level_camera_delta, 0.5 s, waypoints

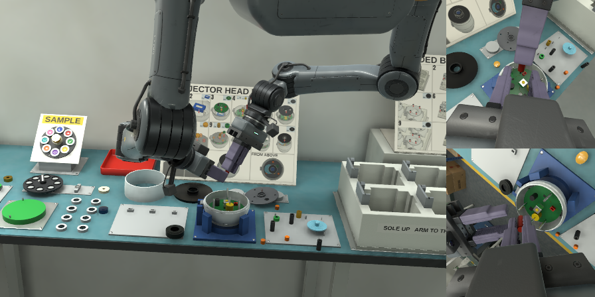R 45 616 1299, -44 83 -35, 65 56 51, 10. L 12 624 1273, 64 57 52, 63 0 -78, 30. Base. Camera 780, 2 40 92, 100 -4 0

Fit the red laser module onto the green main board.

R508523497506532468490 L492539504492493509470 B500500500
